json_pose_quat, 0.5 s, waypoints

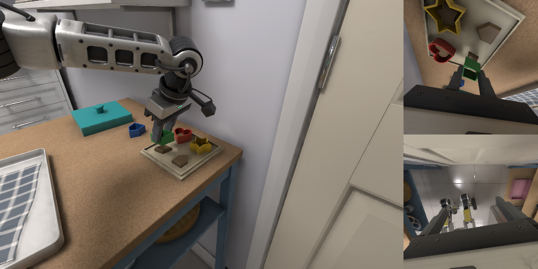R 354 -236 182, 0 0 -100, -2 -100 0, 110. L 459 336 63, 3 39 -92, -100 7 0, 34. Base. Head 28 31. Camera 120 42 327, 76 40 -52, 47 -88 0
{"right": {"position": [0.354, -0.236, 0.182], "rotation": [0.000, -1.000, 0.011, 0.000], "gripper": 0.110}, "left": {"position": [0.459, 0.336, 0.063], "rotation": [0.145, -0.667, 0.719, 0.135], "gripper": 0.034}, "base": [0.000, 0.000, 0.000], "head": [0.485, 0.549]}

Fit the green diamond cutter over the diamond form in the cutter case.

{"left": {"position": [0.458, 0.336, 0.057], "rotation": [0.145, -0.666, 0.719, 0.134], "gripper": 0.028}}
